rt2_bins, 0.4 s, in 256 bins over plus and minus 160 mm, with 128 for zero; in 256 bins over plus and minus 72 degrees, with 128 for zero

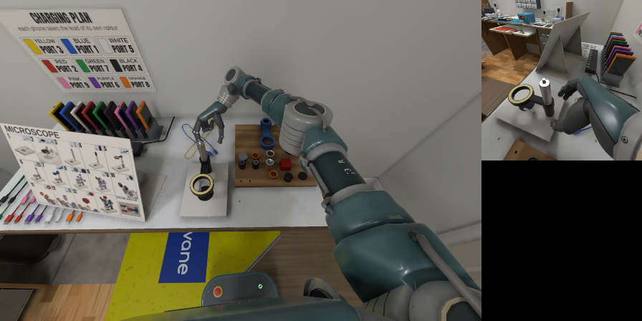R 568 52 149, -56 4 -83, 5 100 2, 52, tips 15 13 125, 24 80 126, 6 80 126, -10 41 63, -22 40 57. Base. Head -6 55. Camera 120 -13 639, 58 -6 -81, -10 -99 0

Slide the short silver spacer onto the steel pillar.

0 142 44 120 128 114 134 116 128 128 128 128 128 128 128 128 128 128 128 130 129 128 129 128 128 128 128 128
